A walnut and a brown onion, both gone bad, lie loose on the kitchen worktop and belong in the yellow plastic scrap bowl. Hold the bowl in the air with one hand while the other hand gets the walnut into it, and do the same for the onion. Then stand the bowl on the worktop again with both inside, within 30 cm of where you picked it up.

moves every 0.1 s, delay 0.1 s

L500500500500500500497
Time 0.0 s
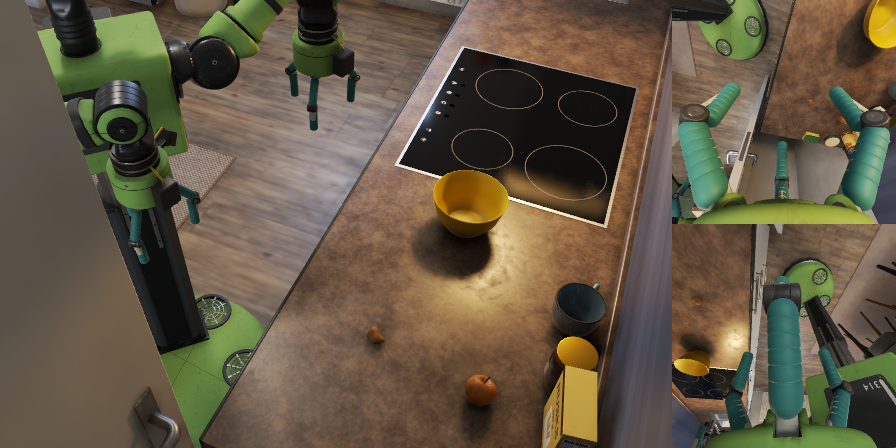C548 R432688416500600500407500464102e364646407 L492680481500600500593500536102e492636550

L504504503500501500500
R500500500 L511510507500503499491
L522519514500505497500
L534529522501508496493
L543536527501510495500e499528523
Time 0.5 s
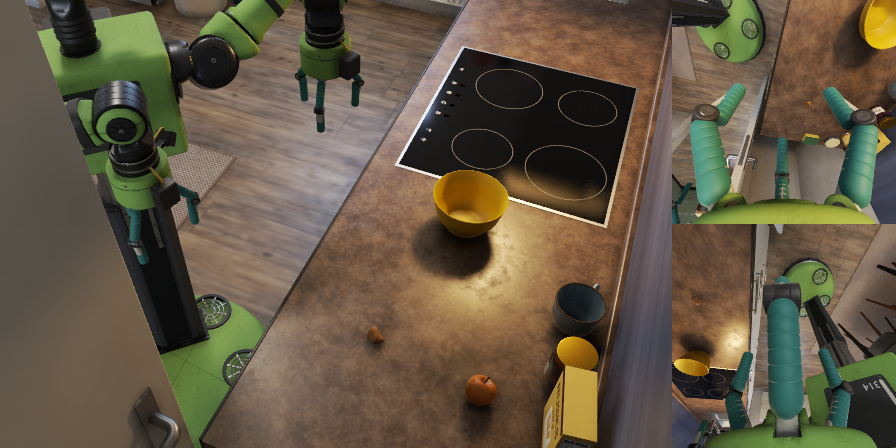C548 R432688416500600500407500464102e364646407 L498685484502600500595498531087e494642553

L548541529501511495492e493524524
L550543528501512494500e490518522
L551545526501512493492
L552545523501512493500
L553546520501512493492
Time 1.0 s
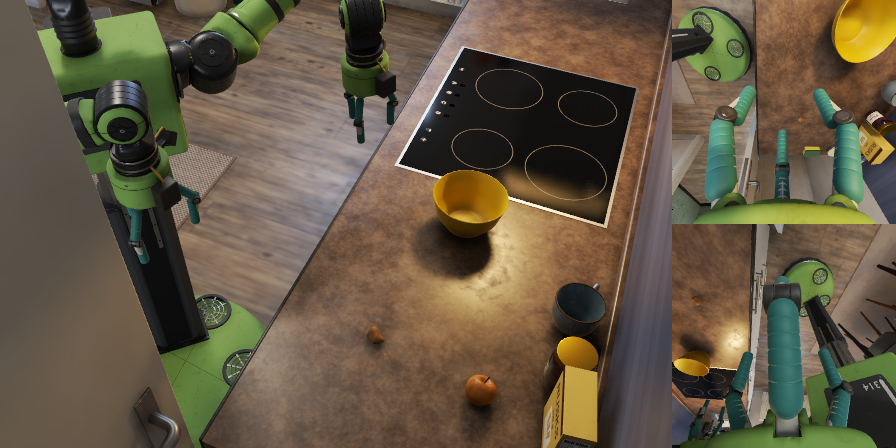C548 R432688416500600500407500464102e364646407 L517701494508600500598492517072e492649561

L553547516501512493500
L553548512501512493493
L551550509501512493500
L548553507501512493500
L542553505501512493500
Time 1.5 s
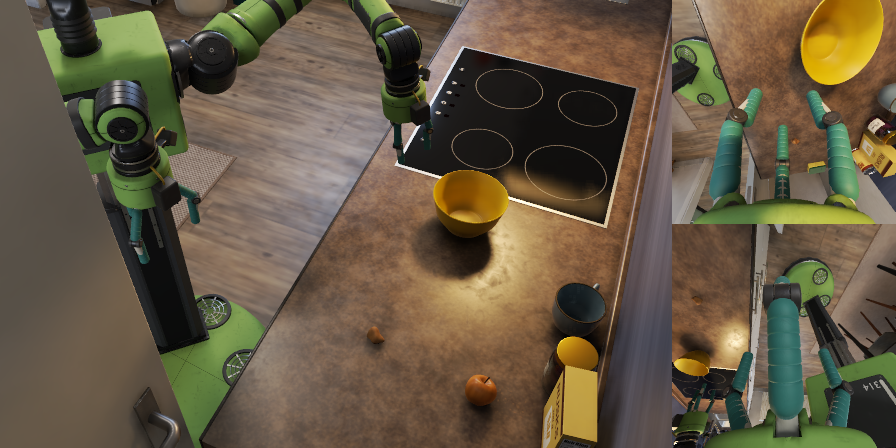C548 R432688416500600500407500464102e364646407 L540723500517599498599483498059e495655560

L534552503501511494500
L524545502501509495500
L515536501500506496500
L508523500500504497500
hold
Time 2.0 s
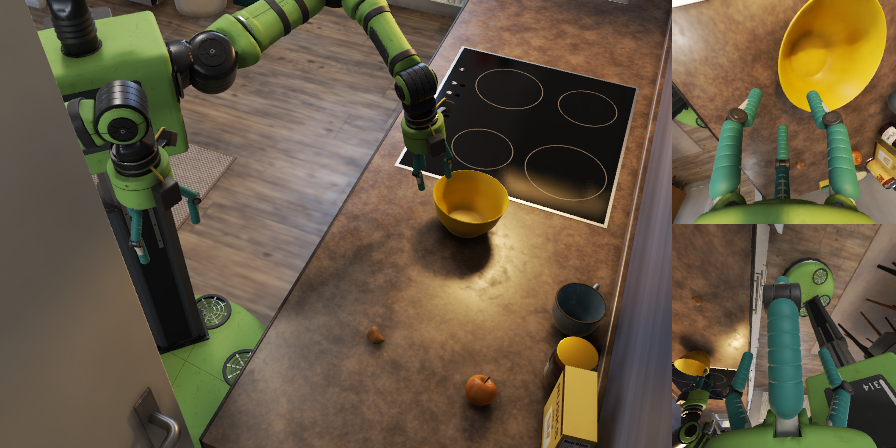C548 R432688416500600500407500464102e364645407 L549740500522598497597478486059e499659557

L501504500
hold
hold
L502509500500500500497
L504518500500500500496
L506525500
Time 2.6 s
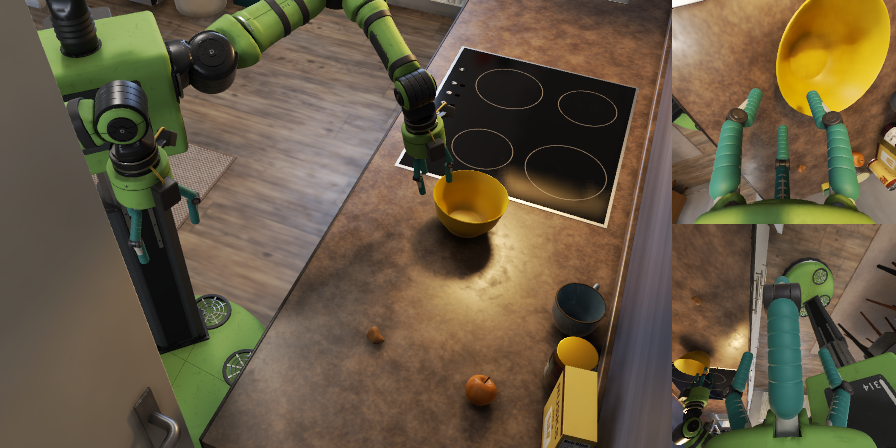C548 R432688416500600500407500464102e364645407 L550742500523597496596477485057e500660556

L506528500
L506527499
L505524499
L505519500
L503515500
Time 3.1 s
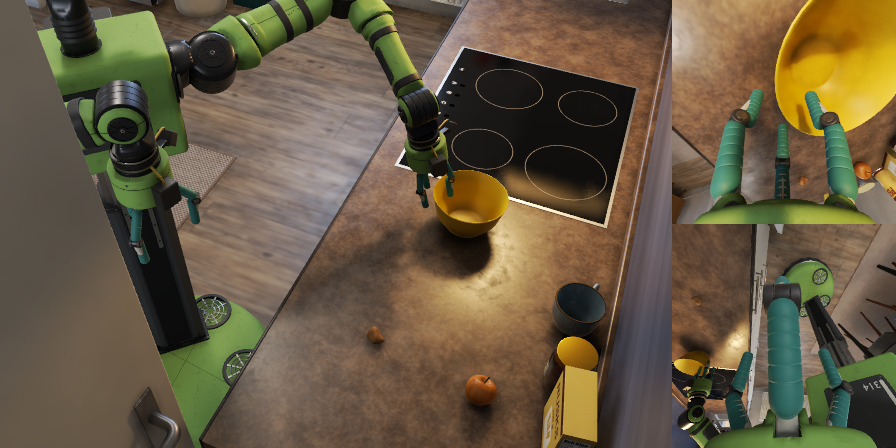C548 R432688416500600500407500464102e364645407 L552753500523597497596477485055e503663552

L502509500
hold
hold
L500500500500500500460
L500500500500500500460
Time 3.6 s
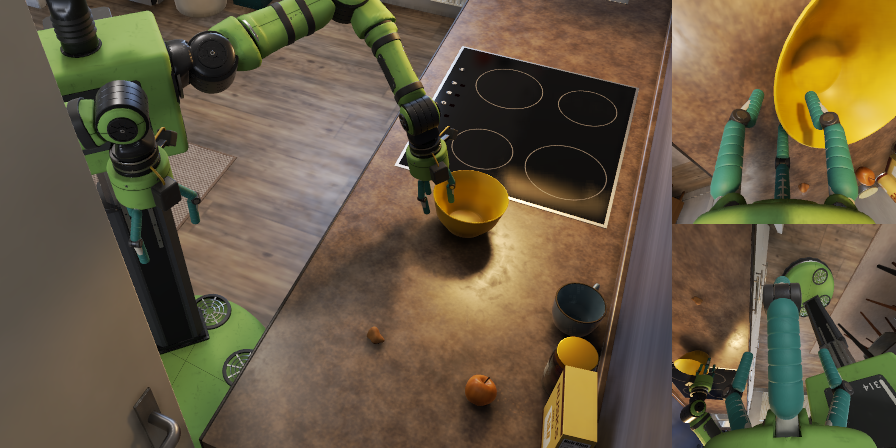C548 R432688416500600500407500464102e364645407 L553757500523597497596477485055e505664551

L500500500500500500460
L500500500500500500464
hold
hold
hold
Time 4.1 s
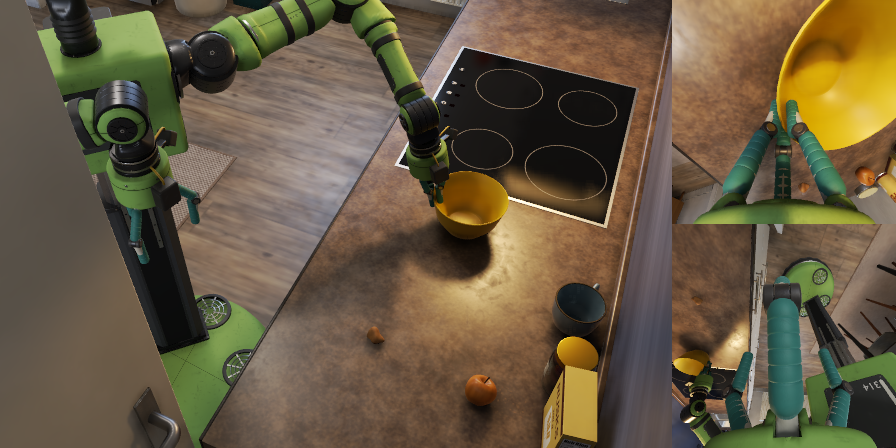C548 R432688416500600500407500464102e364645407 L553757500523597496596477485006e505664551

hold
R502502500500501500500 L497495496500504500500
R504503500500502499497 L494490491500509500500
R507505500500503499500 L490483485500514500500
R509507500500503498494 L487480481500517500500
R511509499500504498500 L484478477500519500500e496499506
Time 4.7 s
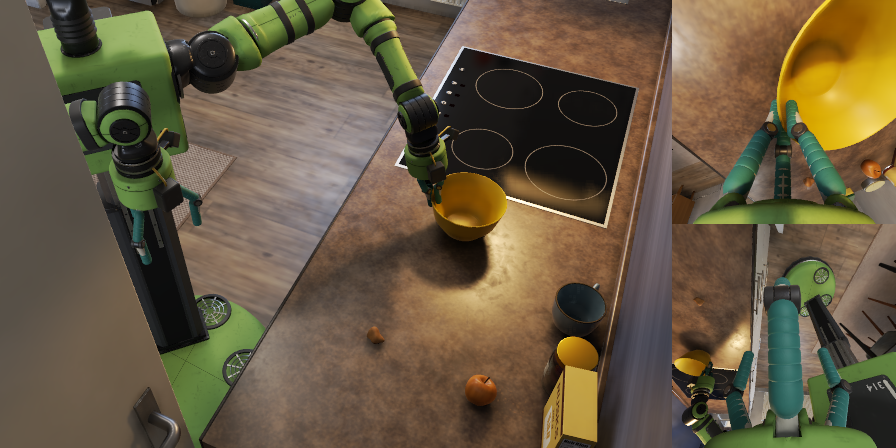C548 R433689416501600500406501466099e365646407 L551754498523597495595477477006e504664551

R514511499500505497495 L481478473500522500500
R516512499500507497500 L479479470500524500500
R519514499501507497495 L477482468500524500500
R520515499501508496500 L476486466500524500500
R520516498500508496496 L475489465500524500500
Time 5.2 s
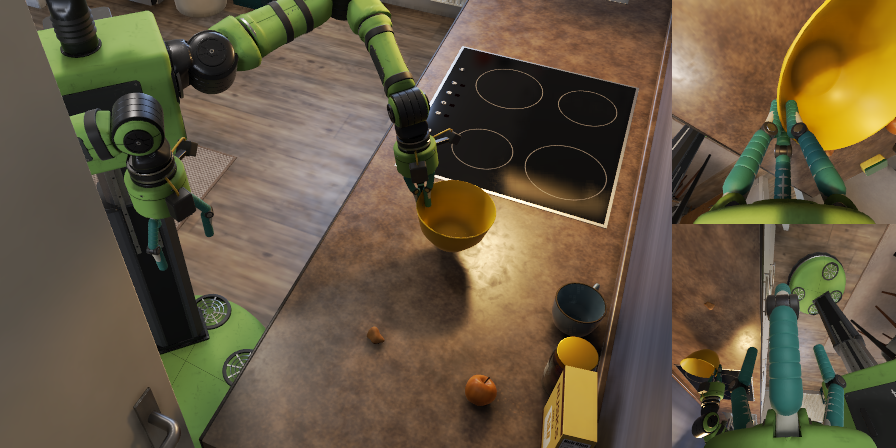C548 R439693416504600500404504473086e368648408 L544745487520597488583477450006e504663552

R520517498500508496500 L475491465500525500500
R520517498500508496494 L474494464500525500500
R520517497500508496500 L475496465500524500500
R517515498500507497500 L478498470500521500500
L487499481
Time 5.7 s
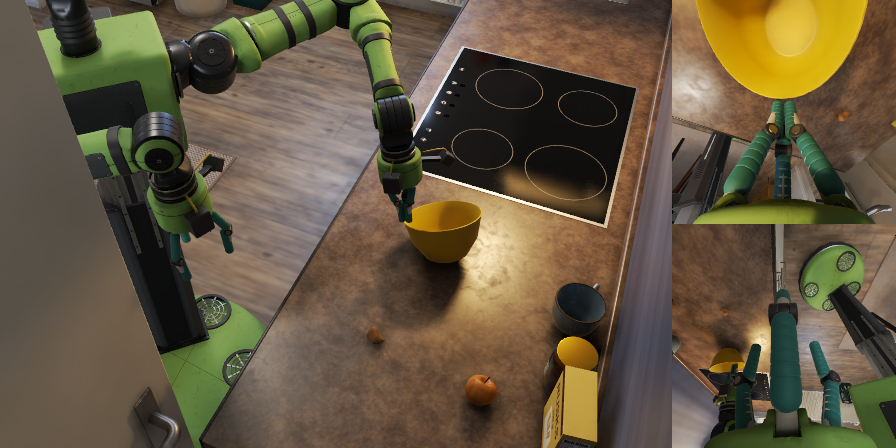C548 R447700415509600500402509485077e373652408 L533742472515597482561477424002e507666548

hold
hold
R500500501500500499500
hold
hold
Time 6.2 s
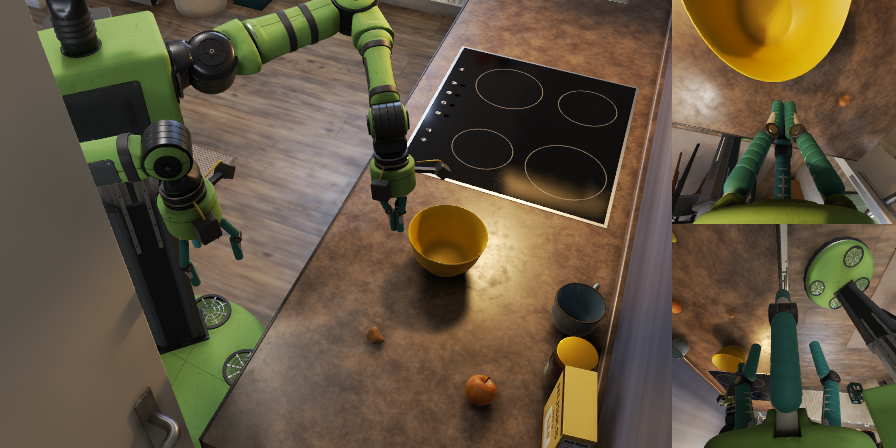C548 R450702415511599499401511488077e374653408 L530741467513597480551477418002e508668545

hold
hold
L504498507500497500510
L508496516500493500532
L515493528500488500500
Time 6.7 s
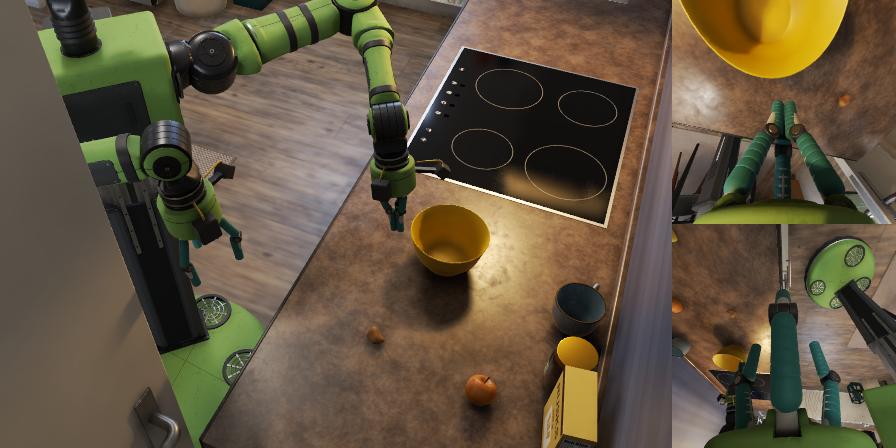C548 R450702414512599500401511488077e374653408 L530741468513597481552477418002e508668545

L519492537500485500540
L522492541500483500525
L521495539499483500500
L517502527499486500500
L512508515500490500500
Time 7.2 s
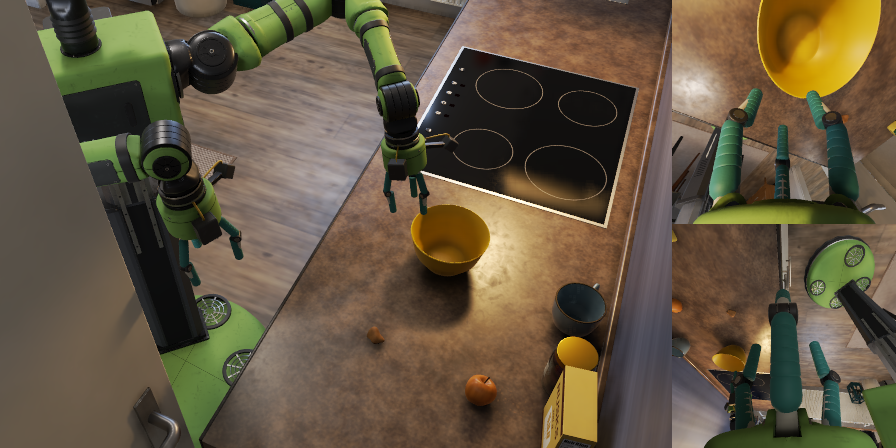C548 R450702415512599500401511488077e374653408 L537739481517597483568476430058e503662553

L506509505
L503506501
L501503500500499500500
hold
hold
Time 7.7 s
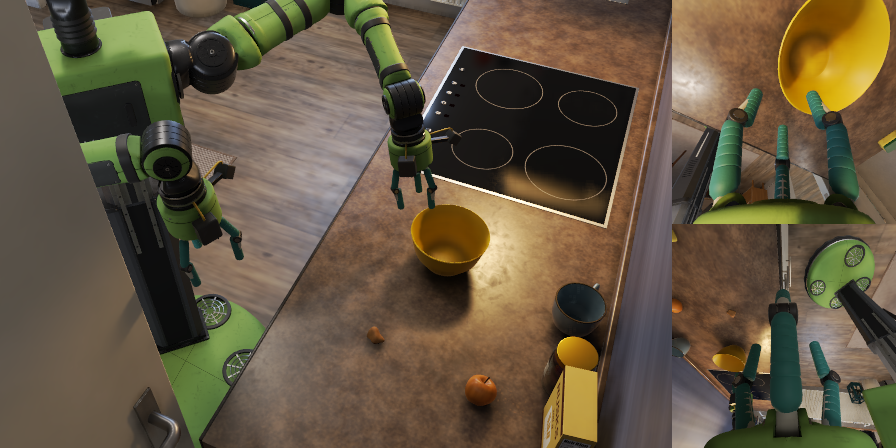C548 R450703414512599500401511488077e374653408 L541741485518597485574476437058e502661554

hold
L502509498500500500497
L504518496500500500496
L505526495
L506529495
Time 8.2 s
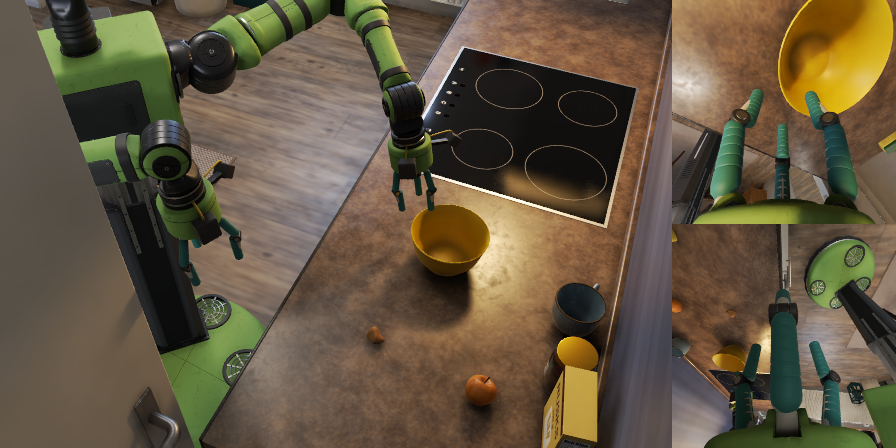C548 R450702415512599500401511488077e374653408 L541743485518597485574476437054e503662553

L506528496
L505525496
L503520497
L502515498
L502510499
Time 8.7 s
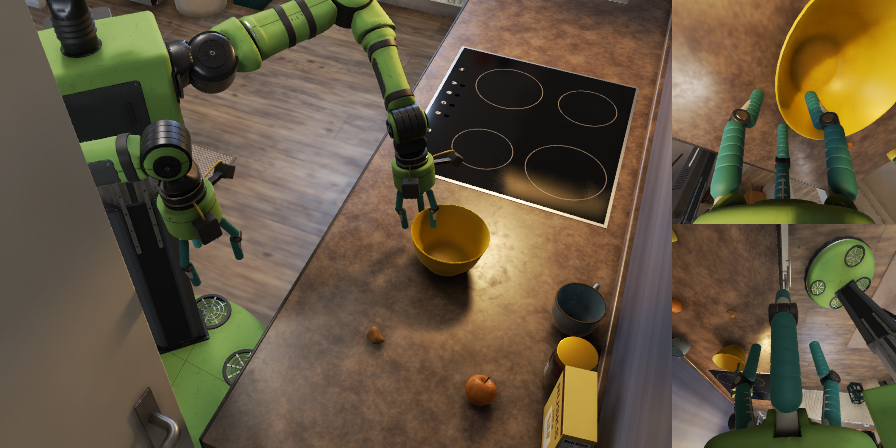C548 R450702415512599500401511488077e374653408 L543755483518597485574476437054e507666548

hold
hold
L500500500500500500460
L500500500500500500460
L500500500500500500460
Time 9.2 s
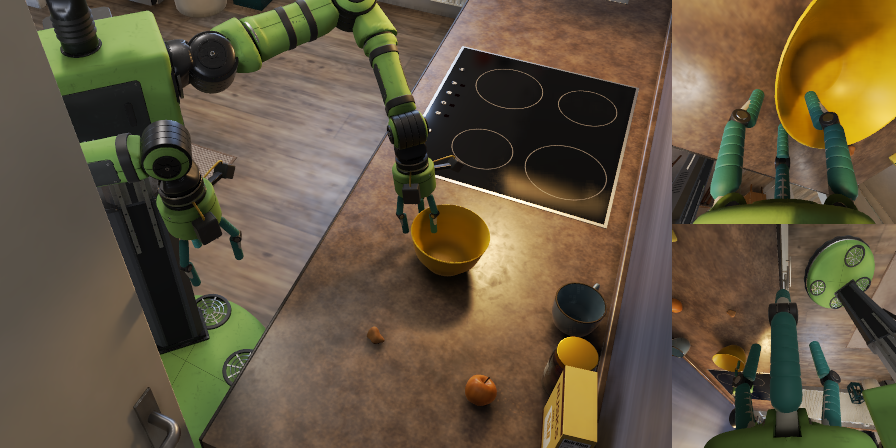C548 R450702414512599500401511488077e374653408 L544757483518597485574476437053e507667547

L500500499500500500462
hold
hold
L500500500
hold
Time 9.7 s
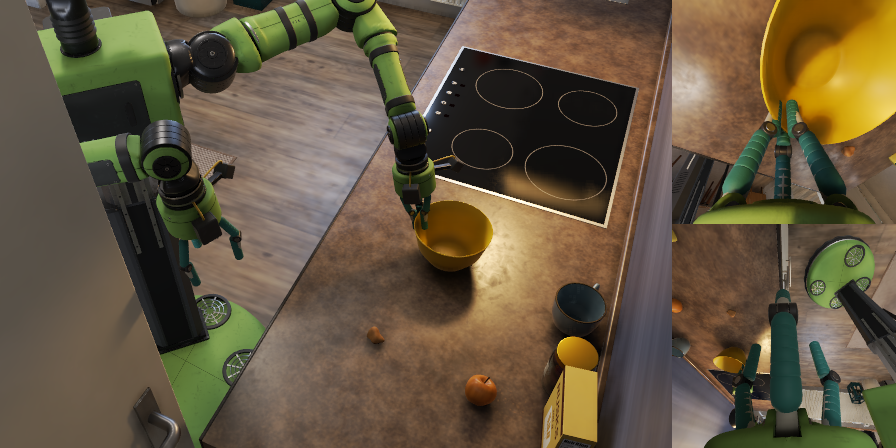C548 R450702414512599500401511488077e374653408 L544757483518597485574476437007e507667547

hold
R501501500500501500484 L497494497500504500500
R503503500500501500488 L494489493500508500500
R504505499500502499500 L490482487500512500500
R505506499500502499505 L486479483500515500500
R507507498500503498500 L481476478500518500500
R508509498500503498508 L477476474500521500500
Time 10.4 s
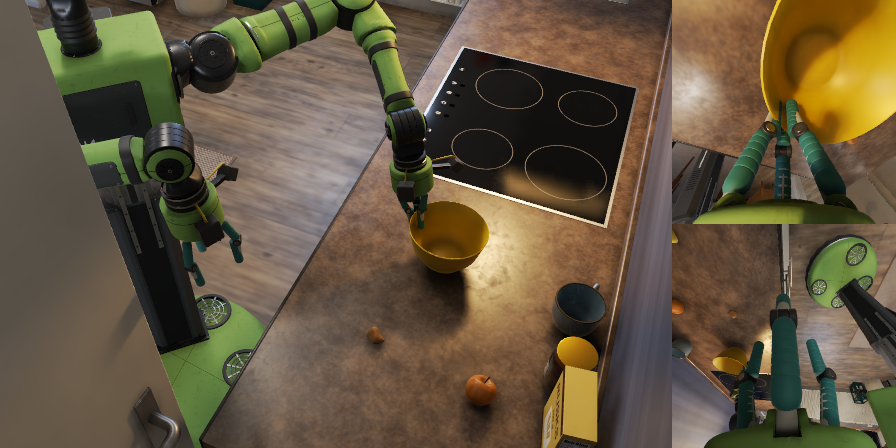C548 R451704414512599499401512490070e375654408 L541752479516597483566477429007e507666547

R510511498500504498500 L474479470500523500500
R510512498500504498500 L473483468500524500500
R512514497501505497500 L472487466500524500500
R512515497501505497492 L471490466500523500500
R512515496500505497500 L470492465500523500500
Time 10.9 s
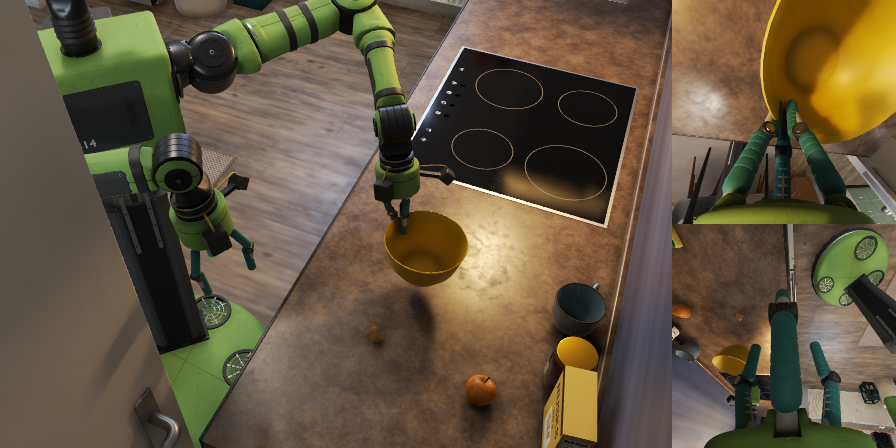C548 R455708414515599499401515496078e377657409 L530744467510597479540477411007e509668545

R511515496500505497487 L470495465500523500500
R511516496500505497500 L470496465499524500500
R510516495500506497495 L470498465499524500500
R509515496500505497500 L470498465499523500500
R508515496500505497500 L470498465500523500500
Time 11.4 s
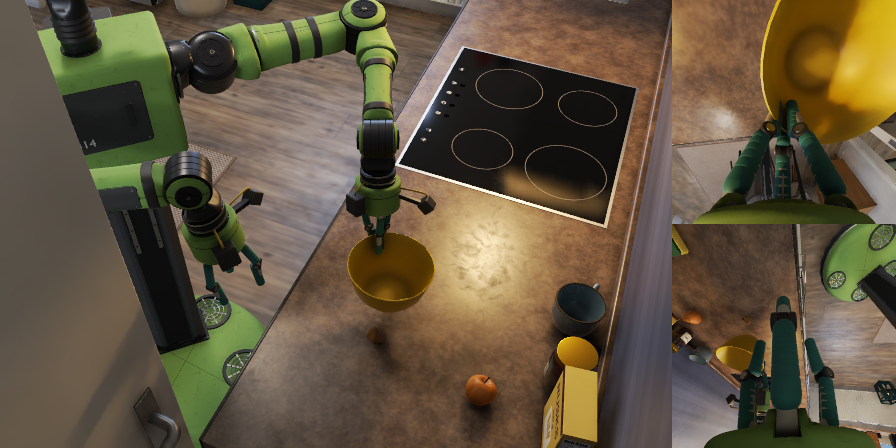C548 R460715412519598498402519504060e379661409 L517742452502597477505477403007e514676533

R507513497500504497500 L469498465500523500500
R506512498501504498500 L469498465500524500500
R505511498501503498500 L469498465499524500500e505516462
R504510499500503499497 L470498465499523500500
R503508499500502499500 L471498466499522500500
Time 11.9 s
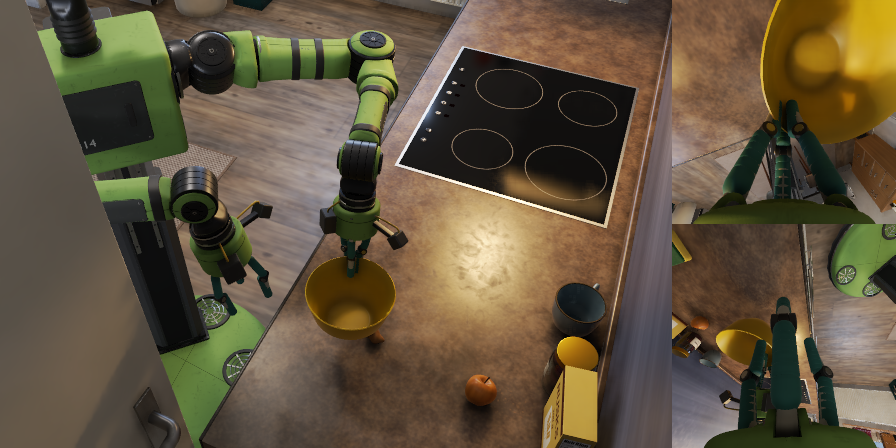C548 R463721411522598498403522510060e380664409 L504741437494597478472477407007e516684518

R502507500500502499500 L473498469500521500500
R501506500500502499500 L476499474500518500500
R501505500 L482499480500514500500
R500503500500501499500 L488499487499509500500
R500501500
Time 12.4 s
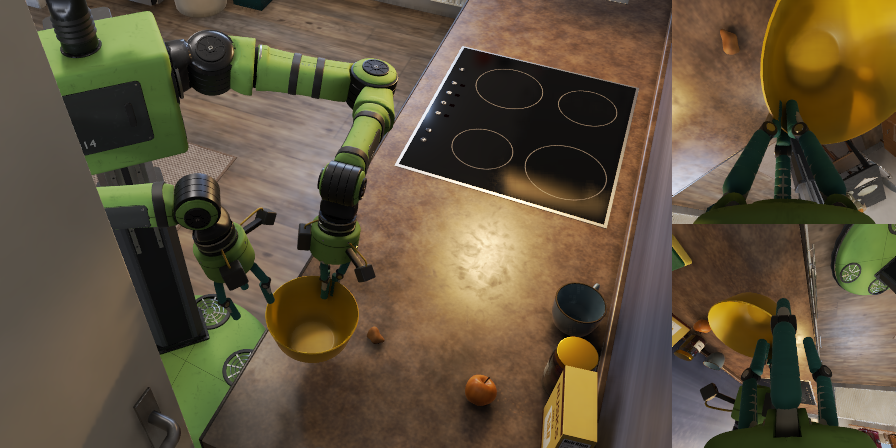C548 R464723410523597497403523512057e381665409 L495740426489597480450477416007e516688507

L498499498
hold
L500500500500500500500
hold
L500500500
R501505500
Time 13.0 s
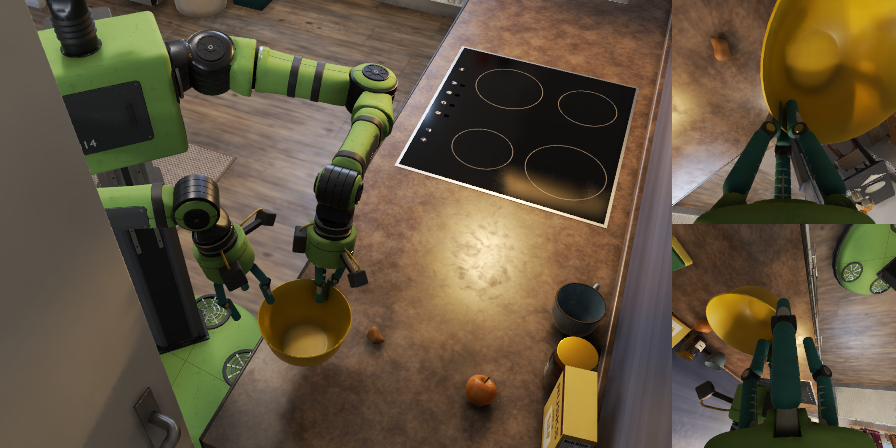C548 R464723410524597497404524513057e380666408 L493740425488597480447477419007e516689505

R503513500500500501500
R504523500500500501497
R506529500501500501500
R506530500
R506527500
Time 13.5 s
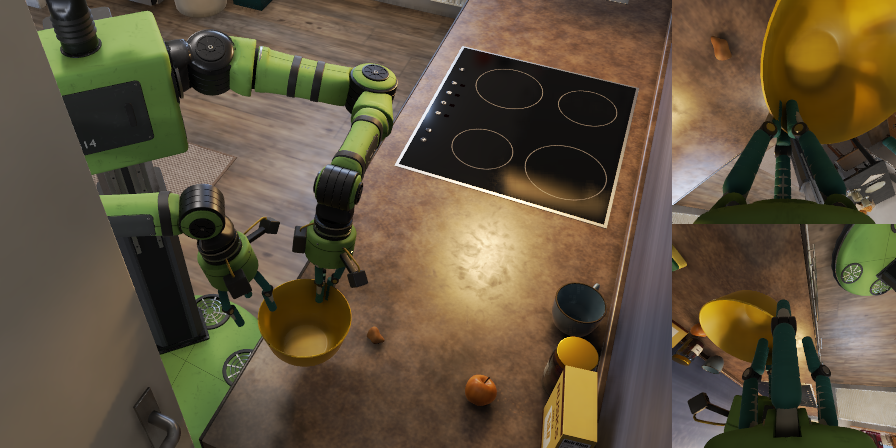C548 R465729410523597497403523513054e382669409 L493740425488597480447477419007e516689505

R504523499
R504518500
R503513500
hold
hold
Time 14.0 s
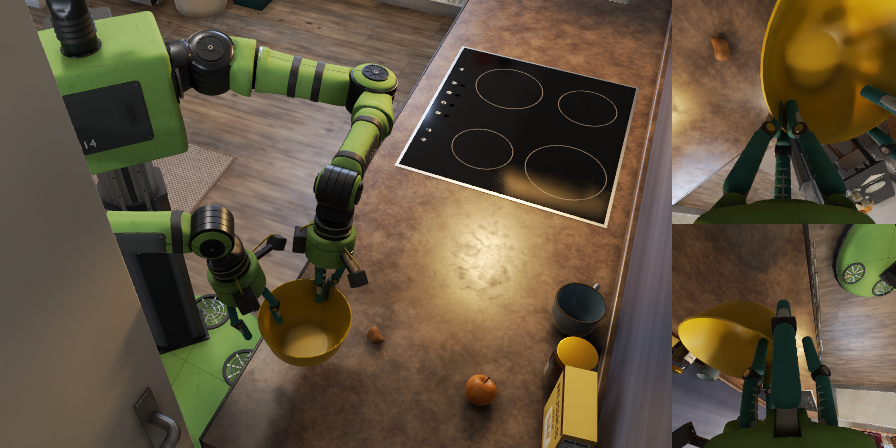C548 R467739410522597498403523513054e384675410 L493740425488597480447477419007e516689505

R500501500
R500500500500500500460
R500500500500500500460
R500500500500500500460
R500500500500500500467
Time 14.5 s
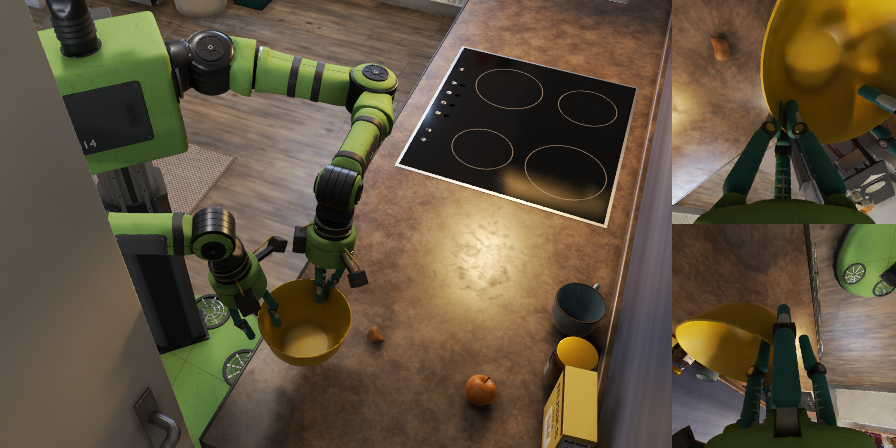C548 R467739410523597498403523513033e385675410 L493740425488597480447477419007e516689505

hold
hold
hold
hold
L501500500501499500539
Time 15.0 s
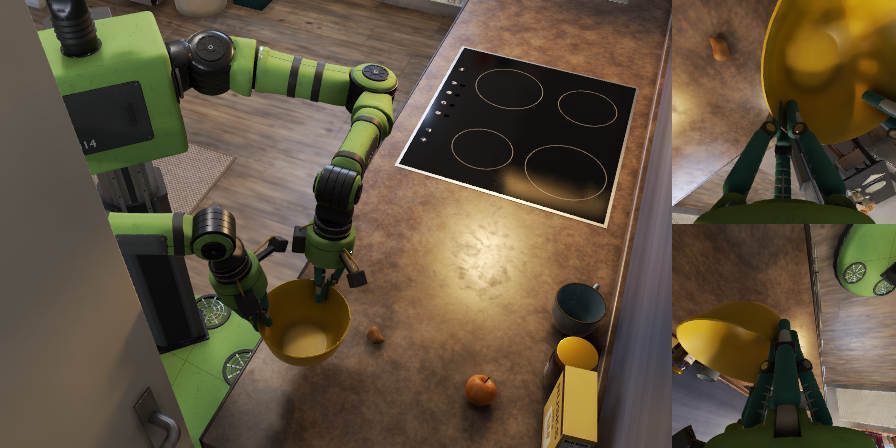C548 R467739410523597498404523513008e385675410 L493740425488597480446476419007e516689505

hold
hold
L500500500500500500500
hold
hold
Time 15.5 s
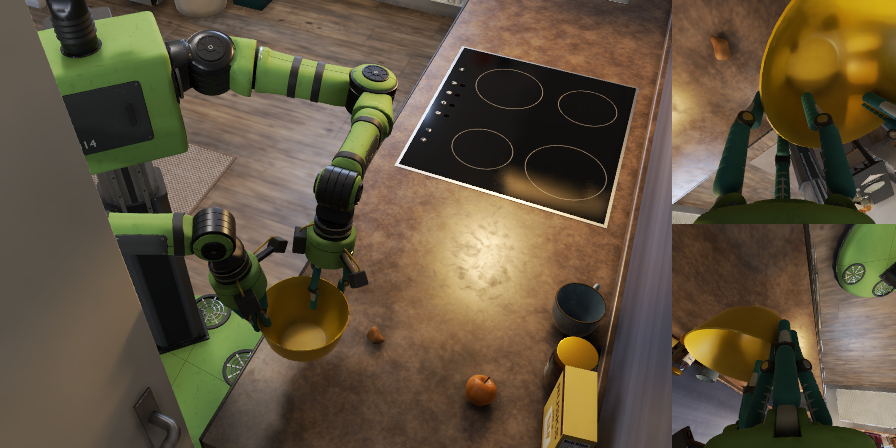C548 R467740410522597498403522513007e385675410 L493740425488597481447477418046e516689504

L501495502
L502485503
L506471506
L510459508
L515459509500497500503
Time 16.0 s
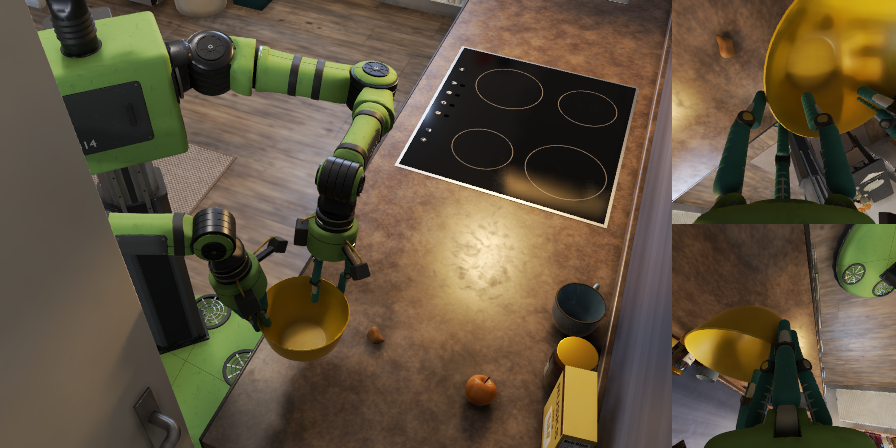C548 R467740410522597498403522513007e385675410 L494735426488597480447477418046e516688505

L519471507502493501503
L523486505503487502503
R500500500 L526498502504482502500
L529506500505479502504
L529512499505477502500
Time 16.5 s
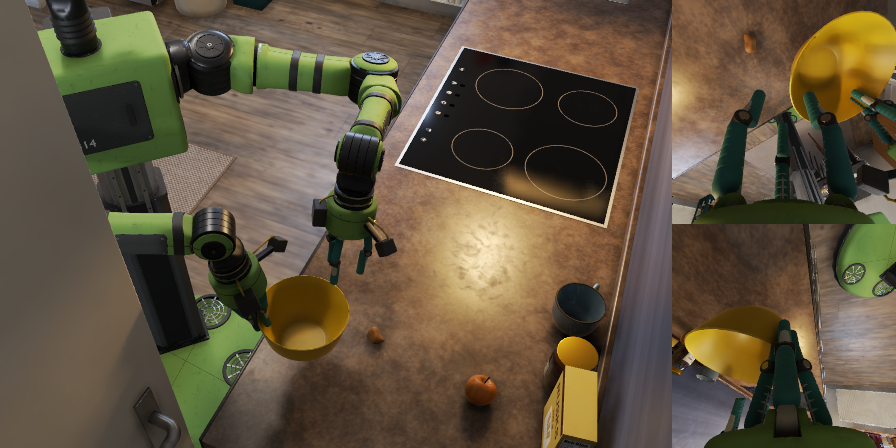C548 R467740410522597498403522513007e385675410 L504726428489598482463479409055e517684507

L526517498505477503500
L524521496505477502500
L521524495505477502503
L519526494505477502500
L516527493505477502500
